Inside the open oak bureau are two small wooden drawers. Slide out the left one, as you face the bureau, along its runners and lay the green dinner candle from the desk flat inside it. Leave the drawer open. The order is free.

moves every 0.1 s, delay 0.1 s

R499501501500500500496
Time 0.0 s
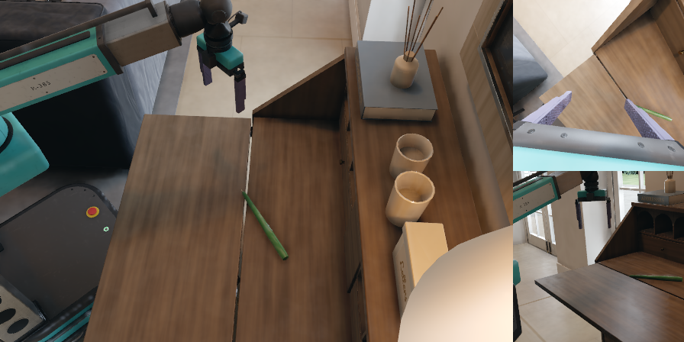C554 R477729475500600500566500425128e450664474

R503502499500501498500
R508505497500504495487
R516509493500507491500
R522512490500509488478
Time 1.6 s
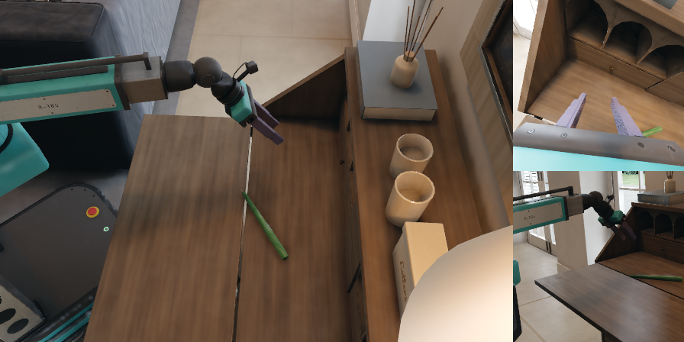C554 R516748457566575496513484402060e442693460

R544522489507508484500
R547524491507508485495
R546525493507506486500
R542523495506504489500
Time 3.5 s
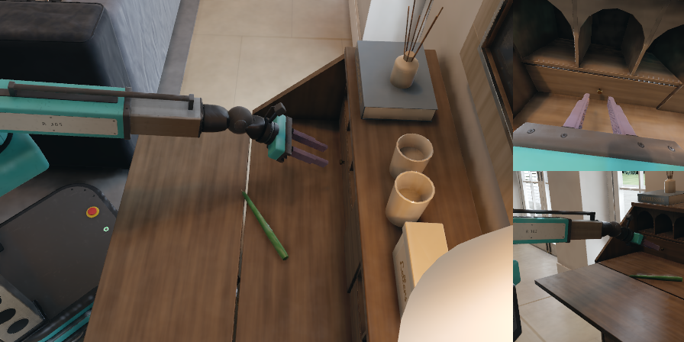C554 R549764450587550495494500400044e461724455

hold
hold
R500502501500500500497
R507505500
R515509499
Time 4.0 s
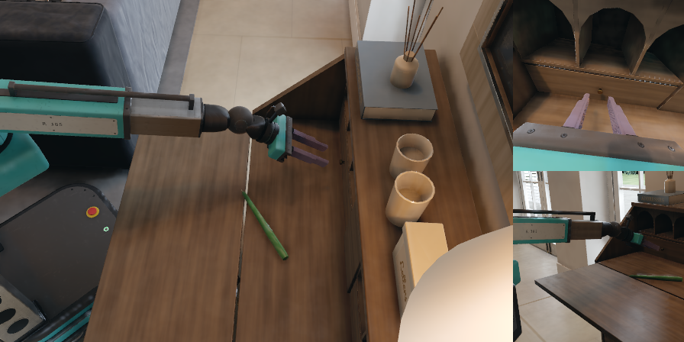C554 R549764451587550495494500400044e461724455

R520512499
R521512499500500500492
R518510499
R513507499
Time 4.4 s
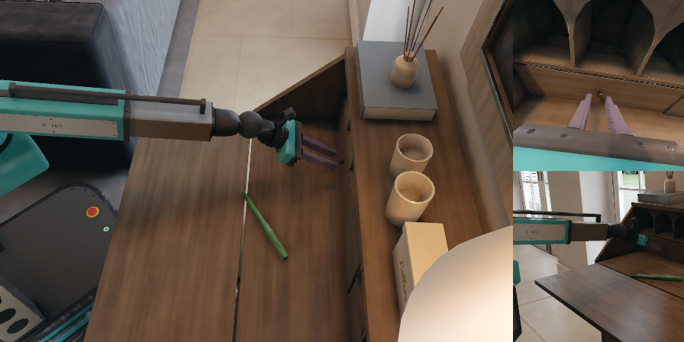C554 R557768450587550495495500400033e469727454

R507504500
R503502501
hold
R499501501500500500467
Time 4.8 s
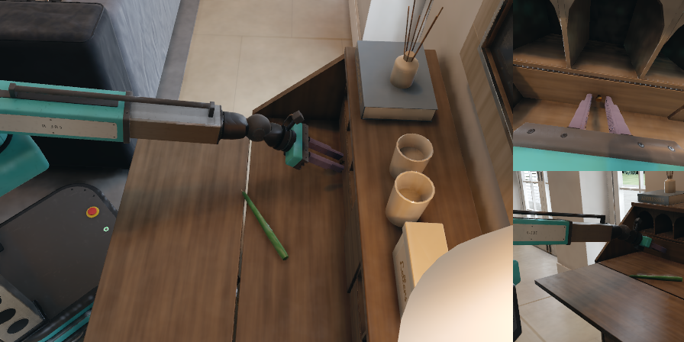C554 R561770449587550495495500400033e473729454

hold
hold
R500501502
hold
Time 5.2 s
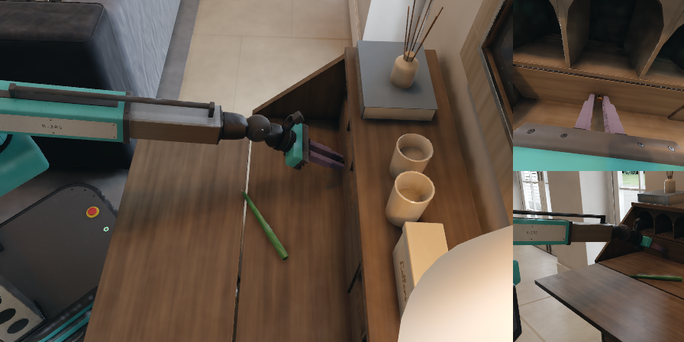C554 R561770449587550495495500400015e473729453

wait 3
R497501502
R491501502
R481501503
R472501503
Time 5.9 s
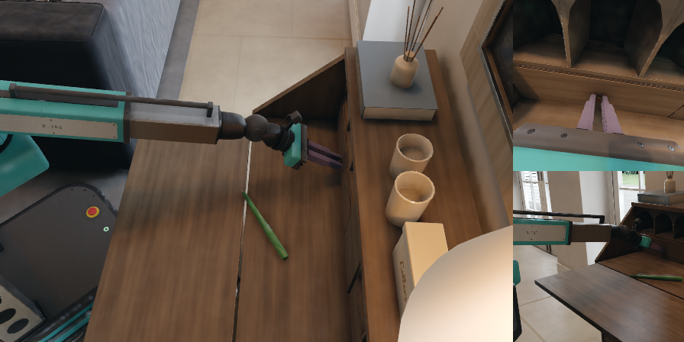C554 R557770449587550495495500400016e470729454

R465501504
R460501504
R459501504
R462502504
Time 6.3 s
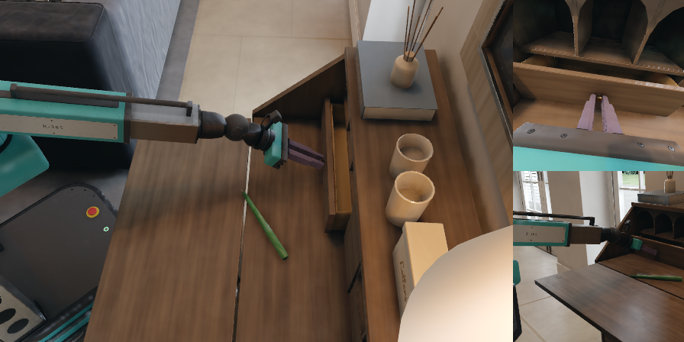C554 R542770450587550495495500400016e454729454

R467502504
R471502504
R477502504
R483502504
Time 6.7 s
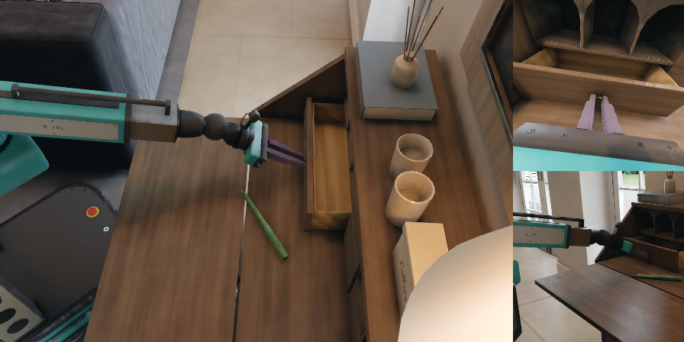C554 R530770451587550495495500400016e443729455

R489502503
hold
hold
hold
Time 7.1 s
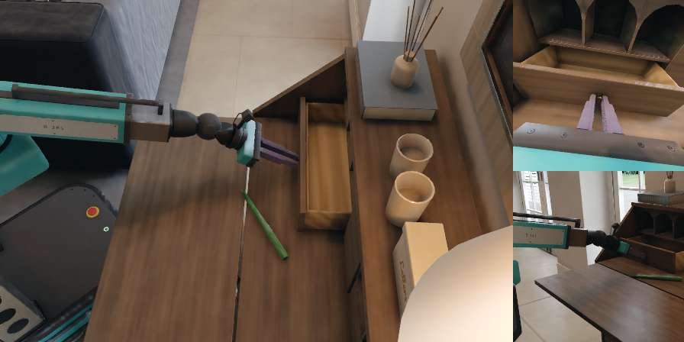C554 R528770451587550495495500400016e440728455

R500502503500500501533
hold
hold
hold
hold
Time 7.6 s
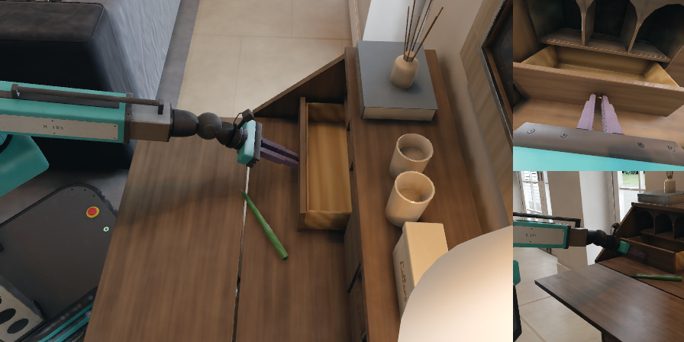C554 R528770451586550495495500400016e441728455

R500501502
hold
hold
hold
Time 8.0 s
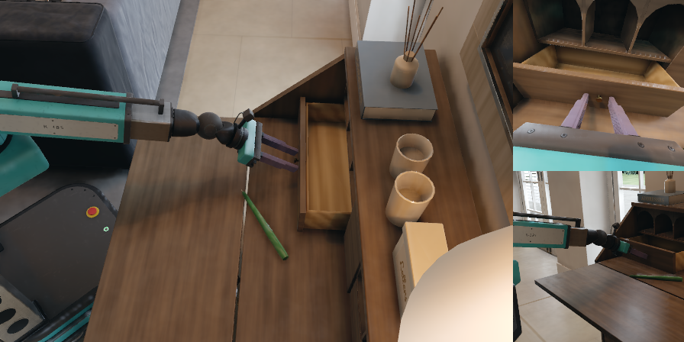C554 R528770451586550496495500400049e441728455

R492497502502502502500
R483492502505503505500
R475488500507505508500
R473486496509507510500
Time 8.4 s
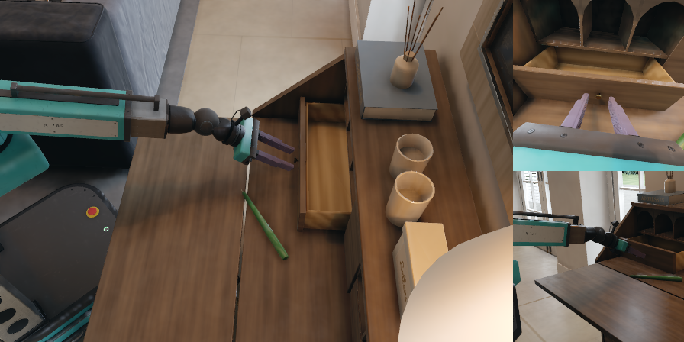C554 R522767451583556495490506401049e437722455

R479490489510508512500
R487494483511508513500
R494497478511509513500
R497498475510510513500
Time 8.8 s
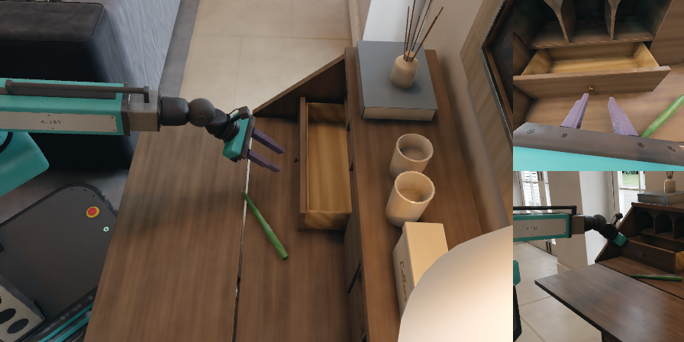C554 R516763445572569496478517404049e437713451

R498500473509510513500
R498500473509510513500
R497499473508511513500
R496499473507511514500
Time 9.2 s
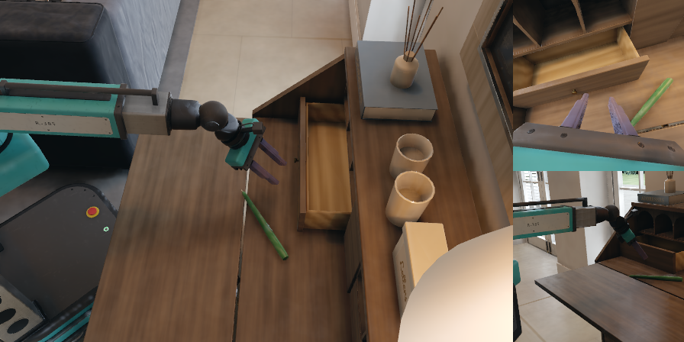C554 R515763432555583497458525413049e448702439

R496500473507512514500
R496502474507512513500
R495502474506512513500
R494503474505512513500
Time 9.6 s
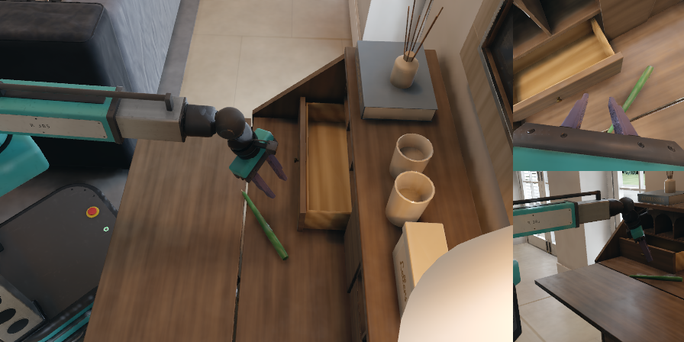C554 R513763421538593498439523424049e459697428

R494504474504512514500
R493505474504513514500
R492506475503513513500
R491507476502513513500
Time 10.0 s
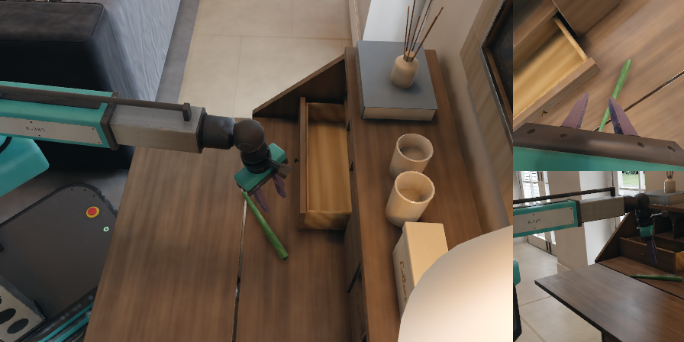C554 R511764411521598499425515436049e467695420

R492508479502512512500
R493507482502510510500
R494506486501507508500
R495504491500505506500
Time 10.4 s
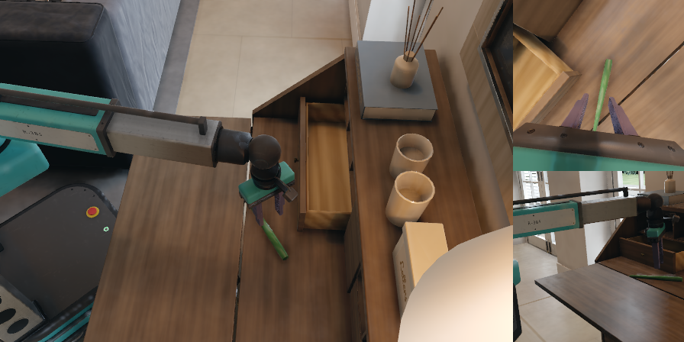C554 R508767402504600500414504449049e476695411

R497503496
hold
hold
hold
R500509500500500500496
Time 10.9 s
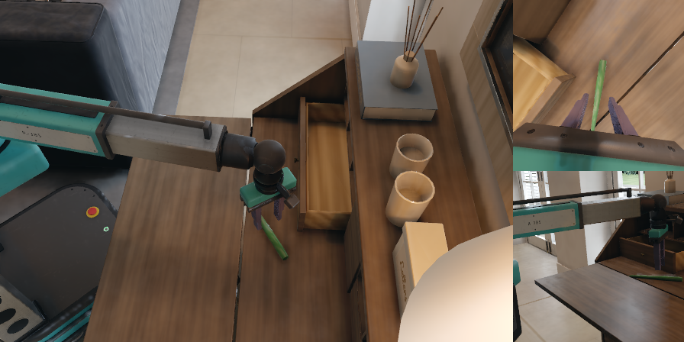C554 R507768400501600500412501452049e478696409

R500518500500500500492
R499525500
R499525501500500501497
R499521500
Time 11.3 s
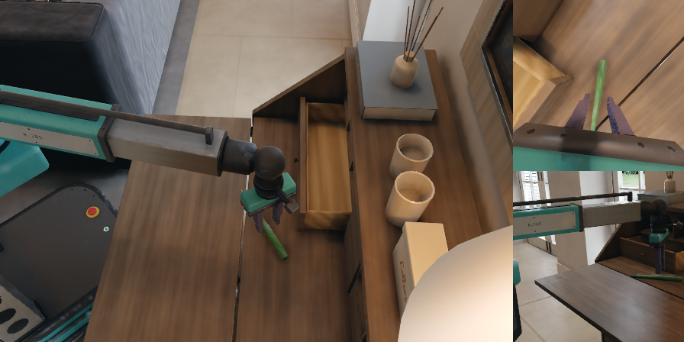C554 R507774400501600500412501452041e479701408

R500516500
R500509500
hold
R499501501
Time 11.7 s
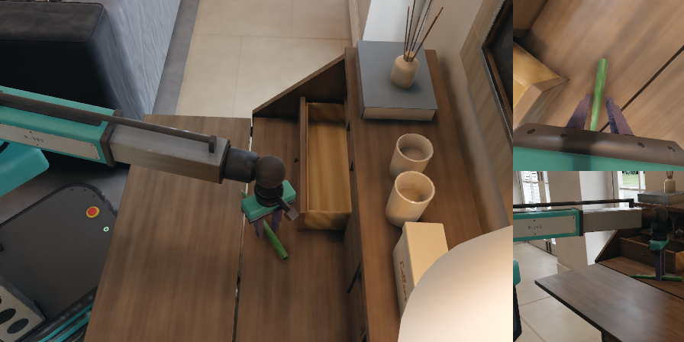C554 R507781400500600500412500452038e479707408

R499501501499500500473
hold
hold
hold
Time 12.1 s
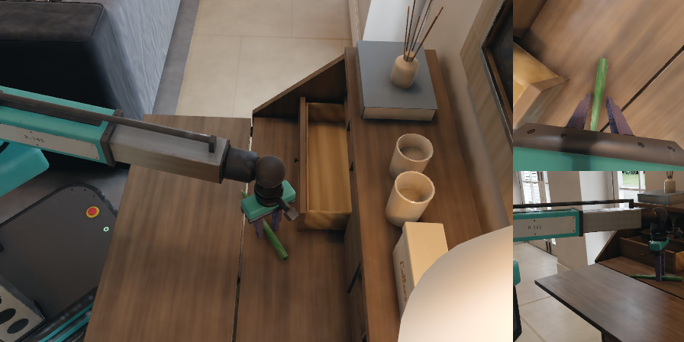C554 R506781400500600500412499452030e479708409

hold
hold
hold
R500500501500500500490
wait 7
R499500500
hold
hold
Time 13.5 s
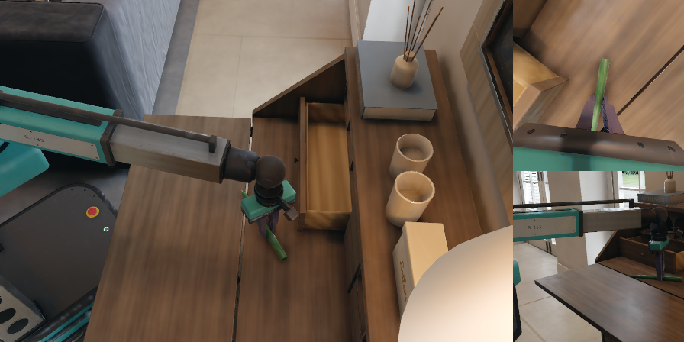C554 R506781399499600500412499452018e479708408

hold
R500491501500501499500
R500479501500502498500
R500465501500504498500
R501455502500506498500
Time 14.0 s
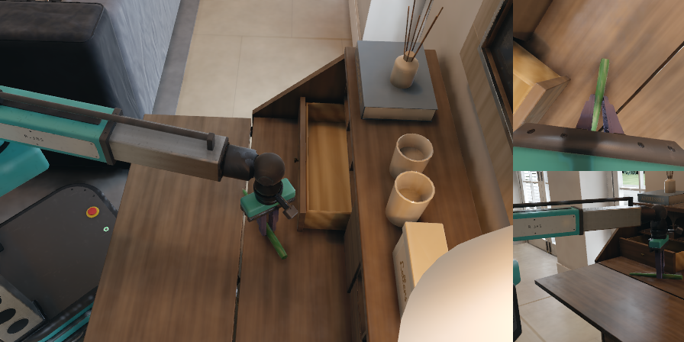C554 R507777399501600500411501454018e478704408

R505450506500507497500
R509450512500508496500
R516455521500510495500
R522463530501512494500
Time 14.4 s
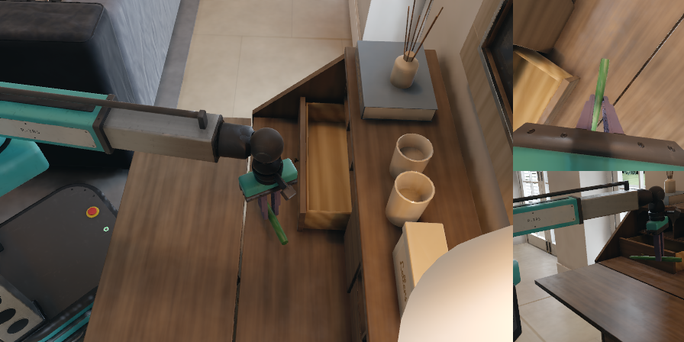C554 R509757402505600500407505463018e477687411

R529475538501513493500
R532485542501513493500
R533493544502512494500
R534497544502512494500
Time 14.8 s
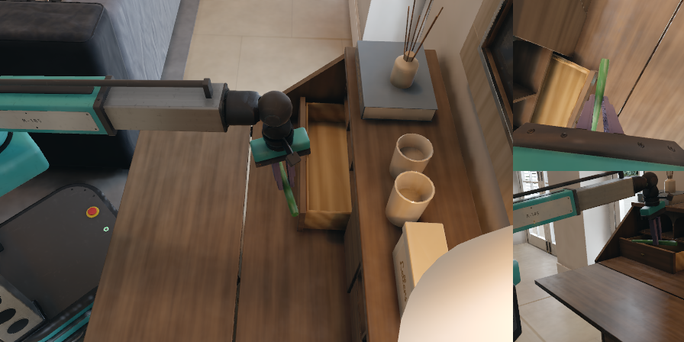C554 R520745416514599499403513480018e482677424

R534499544502512494500
R533500543502511494500
R530504537502509494500
R526509529502507495500
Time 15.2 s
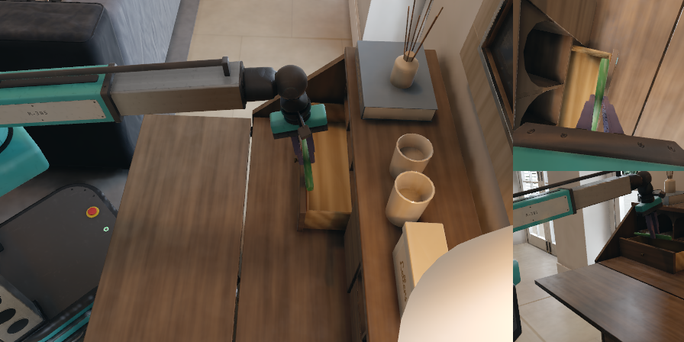C554 R536744436522597498403522500018e492678443

R519513518502504497500
R512513508
R505508503
hold
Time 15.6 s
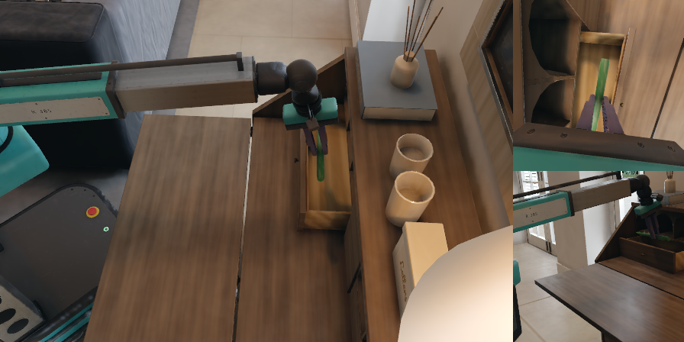C554 R543749442526597499403526505018e496682446

R500500501
R500500501500501500500
hold
hold
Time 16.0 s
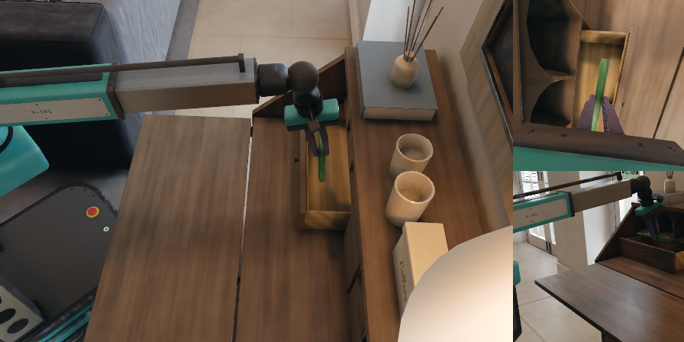C554 R544749442526597499404526506018e497682446

R502509500
R505519500
R508528500
R509533500
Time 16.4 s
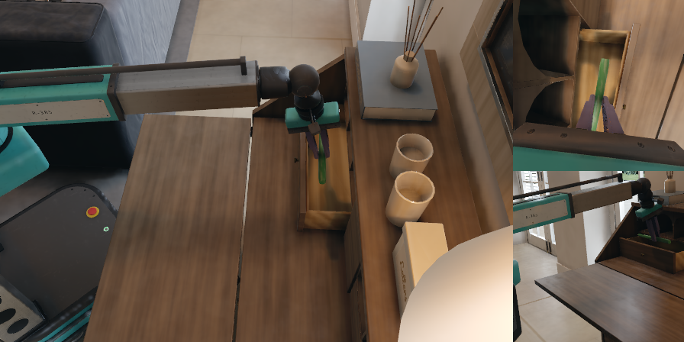C554 R545754442526597499404526506018e499688446

R509534500
R509532500
R508527501
R506524501
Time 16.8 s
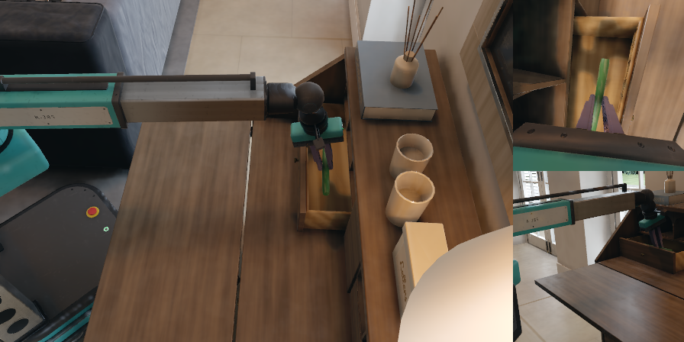C554 R549768442526597499404526506018e503700446

R505520500499500499500
R504516500
R503512501
R502508501
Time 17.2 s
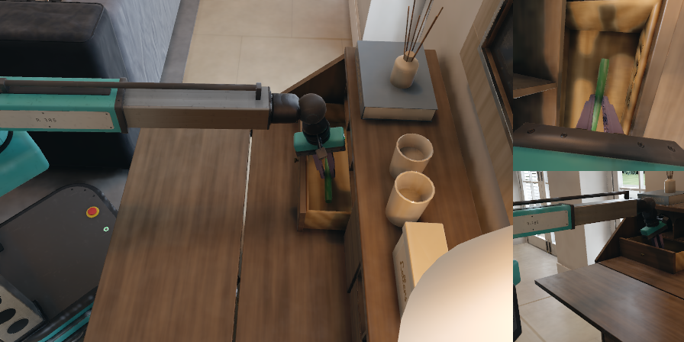C554 R551775442526596498404526506018e505705446

R501504501
hold
hold
R499500500500500500511
R499499500
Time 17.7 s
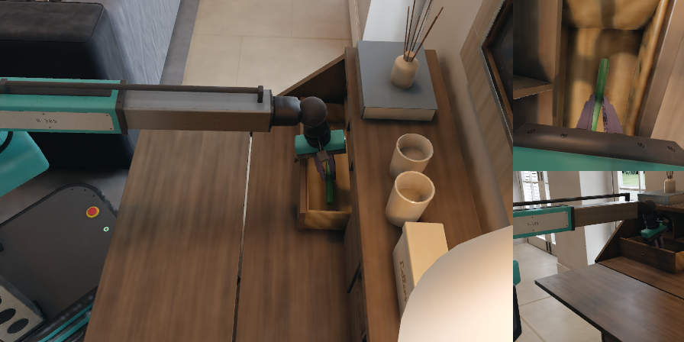C554 R552777442526596498404526506018e505707446

hold
R500499501
hold
R499498501
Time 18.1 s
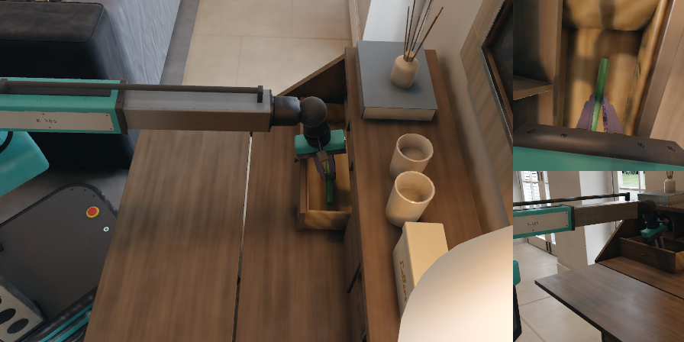C554 R552777442526596498404526506018e505706446

R498493501
R496486501
R493478502
R491471502
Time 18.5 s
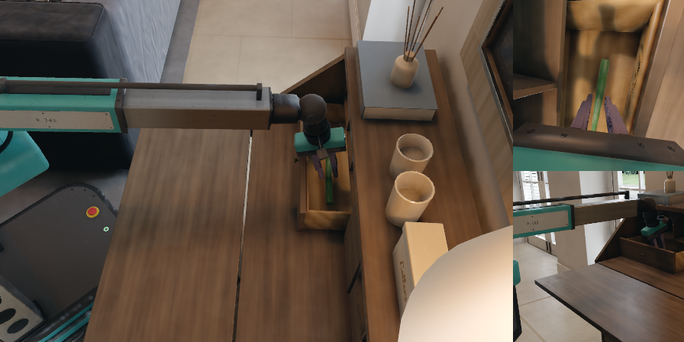C554 R551774442526596498404526506029e504704446

R489463502
R487456501
R486452502
R485451502500500500513
